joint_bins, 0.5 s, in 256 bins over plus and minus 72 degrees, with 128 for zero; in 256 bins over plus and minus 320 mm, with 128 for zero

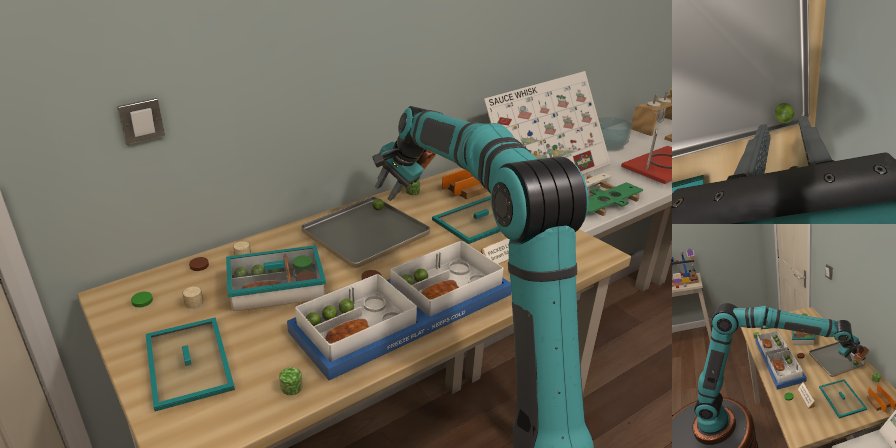R joints 19 15 89 19 55 47, 857 -219 74, 43 12 -89, 86 24 45, 37. Base. Camera -297 609 812, 74 -43 -51, -52 -85 -4

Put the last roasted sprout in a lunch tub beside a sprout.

127 130 129 128 126 128 85 128 128 128
